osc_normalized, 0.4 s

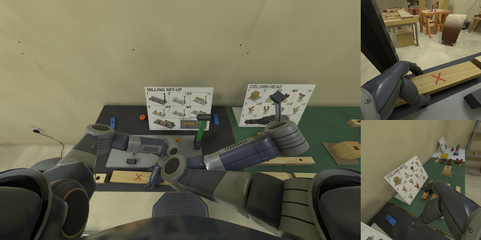R 400 -340 302, 63 11 -77, 17 -98 0, 96, tips 15 -12 123, 21 106 124, 4 106 125, -13 107 122, -28 104 102. L 230 174 -3, 2 54 -84, 100 -4 0, 63, tips 15 -8 124, 23 -85 126, 6 -86 125, -10 -40 66, -22 -39 60. Base. Head 0 54. Camera 106 0 716, 58 0 -81, 0 -100 0

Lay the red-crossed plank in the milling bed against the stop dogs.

[0.000, 0.000, 0.000, 0.000, 0.000, 0.000, -1.00, 0.000, 0.000, 0.000, 0.000, 0.000, 0.000, 0.000, 0.000, 0.000, 0.000, 0.000, 0.000, 0.000, 0.000, 0.000, 0.000, 0.000, 0.000, 0.000, 0.000, 0.000, -0.03, -0.001, -0.032, 0.000, 0.000, 0.040, 0.000, 0.000, 0.054, 0.003, 0.000, 0.000, 0.000, 0.000, 0.000, 0.000, 0.000, 0.000, 0.000, 0.000, 0.000]
